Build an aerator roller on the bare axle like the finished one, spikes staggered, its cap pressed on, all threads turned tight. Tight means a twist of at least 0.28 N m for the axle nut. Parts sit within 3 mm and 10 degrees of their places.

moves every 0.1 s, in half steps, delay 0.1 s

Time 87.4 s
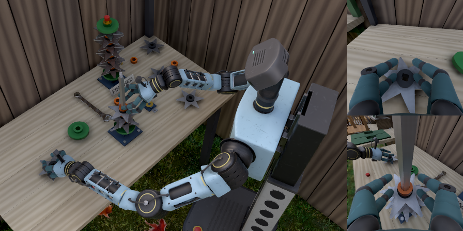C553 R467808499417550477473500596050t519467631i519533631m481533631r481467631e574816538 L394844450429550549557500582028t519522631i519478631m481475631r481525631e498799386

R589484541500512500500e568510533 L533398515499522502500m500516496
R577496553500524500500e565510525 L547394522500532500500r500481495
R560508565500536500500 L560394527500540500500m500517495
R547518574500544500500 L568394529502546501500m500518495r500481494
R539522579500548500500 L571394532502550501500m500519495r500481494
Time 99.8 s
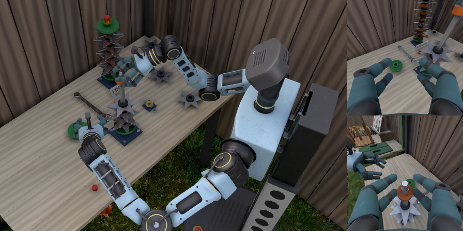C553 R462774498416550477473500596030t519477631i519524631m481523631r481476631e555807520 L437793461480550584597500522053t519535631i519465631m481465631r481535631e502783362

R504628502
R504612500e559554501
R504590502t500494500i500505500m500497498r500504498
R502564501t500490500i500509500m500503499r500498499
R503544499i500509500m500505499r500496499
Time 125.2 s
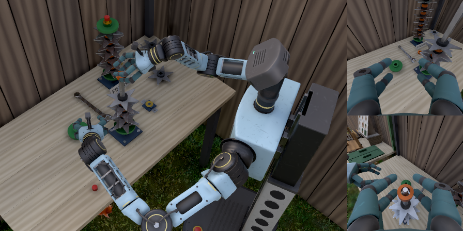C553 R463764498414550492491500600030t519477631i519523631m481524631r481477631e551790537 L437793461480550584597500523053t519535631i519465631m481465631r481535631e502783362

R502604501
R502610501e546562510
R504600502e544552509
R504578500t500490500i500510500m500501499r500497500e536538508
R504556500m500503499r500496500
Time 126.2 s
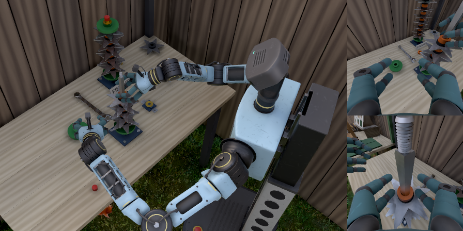C553 R463790498414550492491500600049t519467631i519533631m481531631r481468631e562805539 L437793461480550584597500523053t519535631i519465631m481465631r481535631e502783362

Rm500502500
R504498500t500498500i500503500m500503500r500497500
R517494501m500503500
R535490505i500502500
R564484509
R586482513
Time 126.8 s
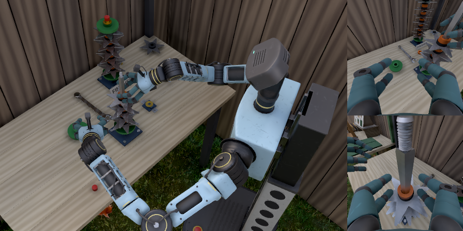C553 R465790499414550492491500600053t519465631i519535631m481534631r481466631e563805540 L437793461480550584597500523053t519535631i519465631m481465631r481535631e502783362

R595492532500496500500
R590508554500494500500e582516557
R574530584500490500500
R558546604500488500500
R548558616500486500500
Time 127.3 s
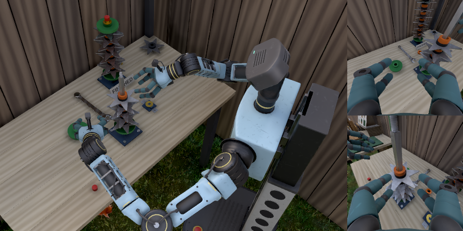C553 R481790506414550490488500599053t519465631i519535631m481535631r481465631e577809549 L438793461480550584597500522053t519535631i519465631m481465631r481535631e502783362

R541564622500486500500
R538566625500486500500
R536568624500486500500
R536568624500486500500
R535566626502488501500
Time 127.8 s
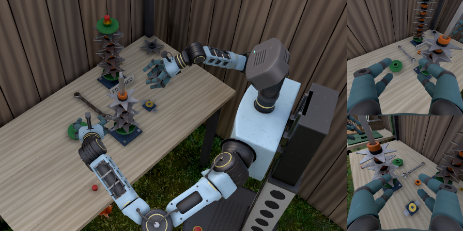C553 R490803531416550480477501597053t519465631i519535631m481535631r481465631e603807560 L438793461480550584597500522053t519535631i519465631m481465631r481535631e502783362

R537564627502488501500
R537564627502488501500
R536566624500488500500
R536568624500486500500
R536568624500486500500
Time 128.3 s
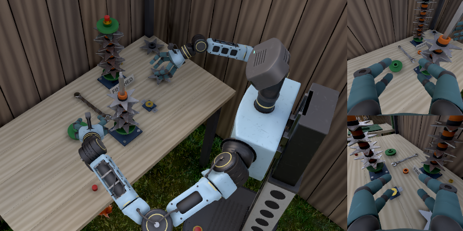C553 R497818559418550471467500594053t519465631i519535631m481535631r481465631e618801563 L438793461480550584597500522053t519535631i519465631m481465631r481535631e502783362

R535568621502486501500
R529570610502488501500
R522570596500488500500
R508564563
R498552532501494498500
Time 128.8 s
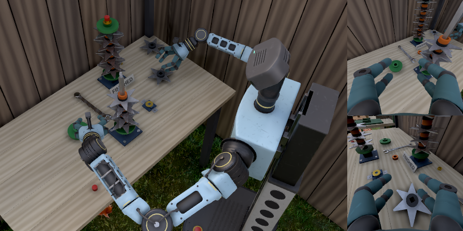C553 R503831581421549464459500591053t519465631i519535631m481535631r481465631e613804562 L438793461480550584597500523053t519535631i519465631m481465631r481535631e502783362

R496534509
R497516501
hold
hold
hold
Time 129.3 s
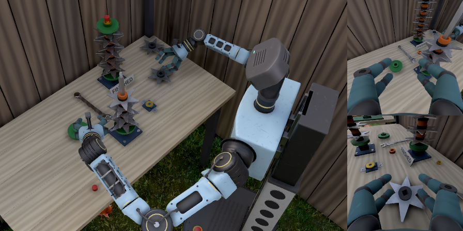C553 R503838586422550462457500590053t519465631i519535631m481535631r481465631e607806561 L438793461480550584597500523053t519535631i519465631m481465631r481535631e502783362

hold
hold
R501498498
hold
R499498497
hold
R501498498
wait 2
R497510497
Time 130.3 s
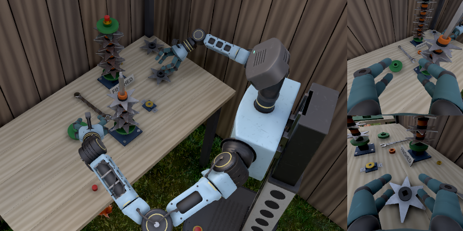C553 R502838585422550463457500590053t519465631i519535631m481535631r481465631e607806561 L438793461480550584597500523053t519535631i519465631m481465631r481535631e502783362

R493522492
R487536490
R487542490
R490542493
R495534496
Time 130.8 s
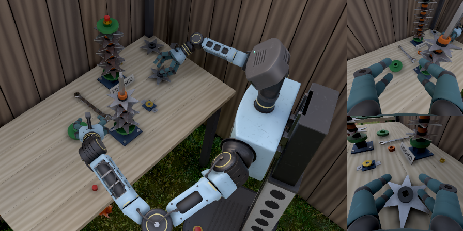C553 R500844584422550462457500590053t519465631i519535631m481535631r481465631e605807560 L438793461480550584597500523053t519535631i519465631m481465631r481535631e502783362

R499522497
hold
hold
Rt500506500i500494500m500494500r500506500
Rt500512500i500488500m500488500r500512500
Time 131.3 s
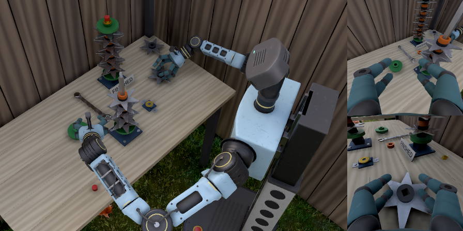C553 R500848584422550462457500590053t519465631i519535631m481535631r481465631e603809558 L438793461480550584597500523053t519535631i519465631m481465631r481535631e502783362

Rt500512500i500488500m500488500
Rt500503499i500494499m500494499r500506499
Rt500509497i500485495m500484495r500515496
R501500498t500515494i500475490m500472489r500527490
Rt500520492i500470486m500466485r500534485
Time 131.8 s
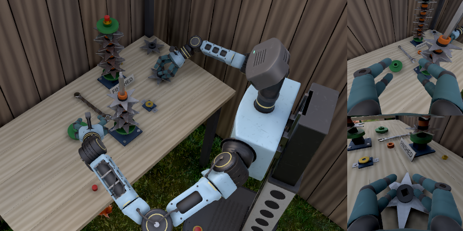C553 R500848584422550463457500590016t519482628i519515628m481525631r481474631e603809558 L438793461480550584597500523053t519535631i519465631m481465631r481535631e502783362

Rt500513495i500480490m500468486r500532486
Rt500489505i500517507m500497500r500503500
Ri500520509m500497501r500504501
Rm500496501
Rm500494500r500506500
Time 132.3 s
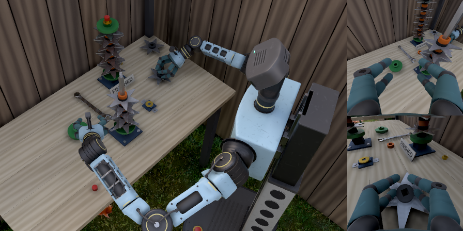C553 R500848584422550463457500590019t519481630i519516629m481526631r481474631e603809558 L438793461480550584597500523053t519535631i519465631m481465631r481535631e502783362

Rr500507500
Rm500493499r500508499
Rm500492499r500509499
Rm500491498r500510498
Rm500490498
R503494499r500511497
R503480499m500489497
R502458496m500488497r500512497
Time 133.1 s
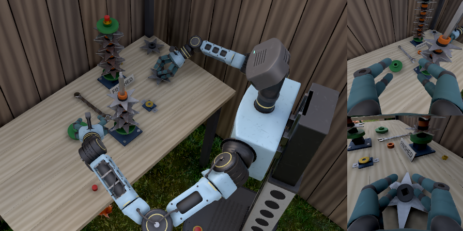C553 R500848584422550463457500590027t519478631i519521631m481526632r481474632e603809559 L438793461480550584597500523053t519535631i519465631m481465631r481535631e502783362

R500432491r500512496
R497412477m500487496r500513496
R494402460m500486496e530474520
R491398443r500514496e532470521
R488398426499500502500m500485495
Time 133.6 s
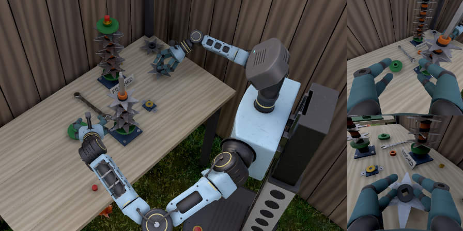C553 R499833580422551463457500590027t519478631i519521631m481526632r481475632e609804562 L438793461480550584597500523053t519535631i519465631m481465631r481535631e502783362

R486396415m500484495r500515495
R484396409499500502500m500483495
R483394407m500483495r500516495
R483394407r500517495
R483394407499500502500m500482494
